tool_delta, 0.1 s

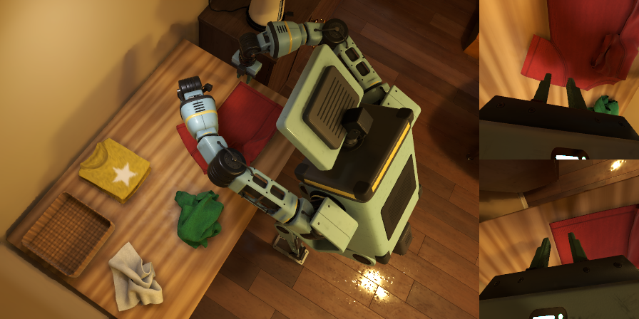R 150 1342 901, 0 100 0, 83 0 -55, 35. L -30 1313 663, 11 98 -14, 64 -18 -75, 31. Base. Camera 1412, 9 92 37, 100 -10 0

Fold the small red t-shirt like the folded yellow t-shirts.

R500497502499500500500 L497480508502499506504
